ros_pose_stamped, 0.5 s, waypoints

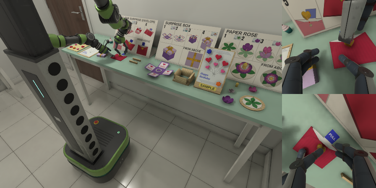R 556 -2 835, 2 -3 -100, 68 -73 3, 29, tips 0 -23 146, 12 23 146, -12 23 147. L 509 83 832, 74 -1 -68, -32 -89 -33, 50, tips 0 34 146, 12 -33 147, -12 -33 146. Base. Camera -461 -794 1446, 64 40 -65, 48 -87 -7
right_pose: {position: {x: 0.5557, y: -0.0019, z: 0.8345}, orientation: {x: 0.930, y: 0.366, z: 0.003, w: 0.016}}
right_gripper: {position: 0.0289}
right_thumb: {thumb_x: 0.0000, thumb_y: -0.0232, thumb_z: 0.1456}
right_index: {index_x: 0.0115, index_y: 0.0227, index_z: 0.1464}
right_middle: {middle_x: -0.0115, middle_y: 0.0230, middle_z: 0.1467}
left_pose: {position: {x: 0.5093, y: 0.0825, z: 0.8319}, orientation: {x: -0.889, y: 0.217, z: -0.392, w: 0.089}}
left_gripper: {position: 0.0498}
left_thumb: {thumb_x: 0.0000, thumb_y: 0.0338, thumb_z: 0.1456}
left_index: {index_x: 0.0115, index_y: -0.0332, index_z: 0.1469}
left_middle: {middle_x: -0.0115, middle_y: -0.0331, middle_z: 0.1464}
base: {forward: 0.0000, left: 0.0000, turn_left: 0.000}

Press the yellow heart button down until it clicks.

right_pose: {position: {x: 0.5543, y: -0.0031, z: 0.8386}, orientation: {x: 0.931, y: 0.364, z: 0.005, w: 0.025}}
right_gripper: {position: 0.0350}
right_thumb: {thumb_x: 0.0000, thumb_y: -0.0292, thumb_z: 0.1486}
right_index: {index_x: 0.0115, index_y: 0.0225, index_z: 0.1463}
right_middle: {middle_x: -0.0115, middle_y: 0.0231, middle_z: 0.1466}
left_pose: {position: {x: 0.5101, y: 0.0822, z: 0.8307}, orientation: {x: -0.890, y: 0.218, z: -0.391, w: 0.090}}
left_gripper: {position: 0.0524}
left_thumb: {thumb_x: 0.0000, thumb_y: 0.0363, thumb_z: 0.1465}
left_index: {index_x: 0.0115, index_y: -0.0334, index_z: 0.1468}
left_middle: {middle_x: -0.0115, middle_y: -0.0336, middle_z: 0.1469}
base: {forward: -0.0002, left: -0.0007, turn_left: 0.000}
